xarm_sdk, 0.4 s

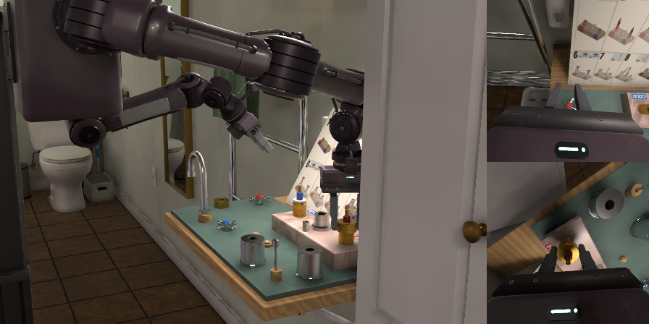R 568 -194 95, 0 -1 -100, -90 43 0, 41. L 603 259 170, 66 -3 -75, -5 -100 -1, 25. Base. Camera -127 -1214 522, 40 89 -23, 91 -41 -1
right.set_servo_cartesian([567.6, -194.3, 95.2, -180.0, -0.4, -115.7])
right.set_gripper_position(317)
left.set_servo_cartesian([602.7, 258.6, 169.8, -179.6, -41.6, -3.2])
left.set_gripper_position(196)
base.move(0.0, 0.0, 0.0)

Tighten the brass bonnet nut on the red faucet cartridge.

right.set_servo_cartesian([566.6, -192.4, 94.3, -179.8, -0.1, -166.5])
right.set_gripper_position(233)
left.set_servo_cartesian([602.1, 258.8, 169.5, -179.6, -41.5, -3.3])
base.move(0.1, -0.1, 0.0)
